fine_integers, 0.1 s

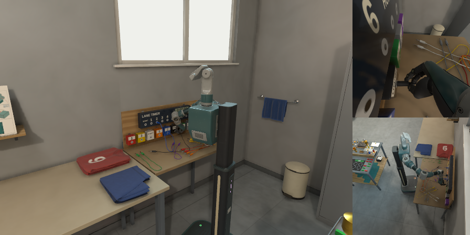R 589 -408 874, 50 -5 -87, -53 -81 -25, 0, tips 11 41 122, 29 55 126, 6 49 124, -10 40 60, -21 40 54. Base. Camera -601 1145 1556, 59 -76 -26, -79 -61 0
58873,-40768,87399,-27864,9161,-7704,0,1091,4117,12224,2878,5465,12605,585,4869,12431,-966,4023,5964,-2119,4004,5391,0,0,0

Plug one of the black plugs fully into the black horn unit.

59437,-40766,87620,-27829,9044,-7819,0,1909,6876,10810,1983,3730,11827,453,3479,11578,-971,4079,5788,-2114,4096,5222,7,-2,5
